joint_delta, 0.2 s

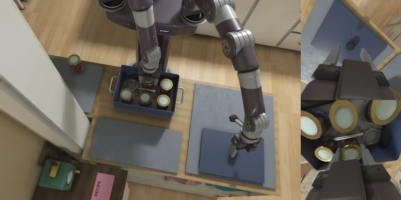R joints -38 26 32 95 0 26 38, 358 40 101, 0 0 -100, 0 -100 0, 58. L joints 27 63 16 43 0 43 0, 608 474 102, 24 13 -96, 46 -89 0, 65. Torso joints 836. Base. Camera 869 96 1080, -39 -3 -92, -18 98 4

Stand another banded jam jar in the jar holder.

R500507504498500490500492 L500501500500500500500500 B500500500
